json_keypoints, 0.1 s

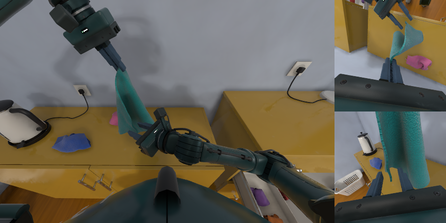R 362 111 476, 53 79 -32, 83 -55 1, 37. L 448 141 665, 13 -36 -92, 2 93 -36, 3. Base. Head 0 43. Camera 112 0 798, 73 0 -68, 0 -100 0
{"right": {"points": [298.9, 16.1, 514.1, 338.5, 126.4, 475.8, 386.1, 94.7, 476.4]}, "left": {"points": [432.3, 184.6, 775.9, 448.3, 152.0, 661.0, 447.9, 130.8, 669.2]}, "base": [0.0, 0.0, 0.000], "head": [-0.001, 0.752]}

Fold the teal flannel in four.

{"right": {"points": [298.9, 16.1, 512.2, 348.9, 119.5, 474.0, 375.7, 101.7, 474.3]}, "left": {"points": [432.3, 184.6, 776.0, 448.3, 150.9, 661.5, 447.8, 131.9, 668.8]}, "base": [0.1, 0.1, 0.000], "head": [0.000, 0.752]}
